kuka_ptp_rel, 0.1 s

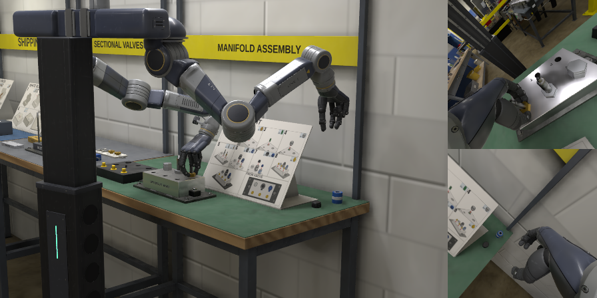R joints 89 60 -46 81 63 -87 -24, 403 -588 291, 0 0 -100, 99 -10 0, 49, tips 15 15 124, 24 79 125, 6 79 125, -10 40 66, -21 39 60. L joints -23 63 -69 30 79 -107 -146, 399 -69 83, 0 0 -100, 95 -31 0, 23, tips 16 -28 124, 24 -65 125, 6 -67 126, -10 -43 55, -22 -42 51. Torso joints 776. Base. Camera -1381 -1355 571, 83 53 -18, 54 -84 0

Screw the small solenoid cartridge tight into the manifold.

R: PTP_REL {A1 0.03, A2 -0.01, A3 0.01, A4 0.08, A5 0.00, A6 -0.03, A7 0.03}
L: PTP_REL {A1 3.83, A2 -2.10, A3 2.37, A4 4.36, A5 0.46, A6 2.28, A7 9.01}
L: GRIP(29.0)
L: SET_thumb({thumb_x 0.0, thumb_y 1.7, thumb_z 0.1})
L: SET_index({index_x 0.2, index_y -2.6, index_z 0.1})
L: SET_middle({middle_x 0.0, middle_y -2.4, middle_z 0.1})
